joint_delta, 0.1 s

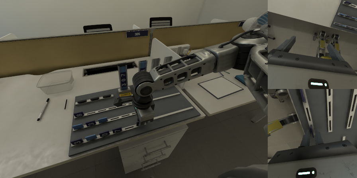R joints 95 40 -112 121 83 -72 -8, 349 -131 46, 0 0 -100, 100 0 0, 18. L joints 143 79 -106 125 120 -113 50, 280 320 303, 0 0 -100, 0 -100 0, 110. Torso joints 320. Base. Head -18 42. Camera 120 -26 460, 71 -23 -67, -31 -95 0

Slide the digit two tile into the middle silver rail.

R497499498499495503501482 B500500500
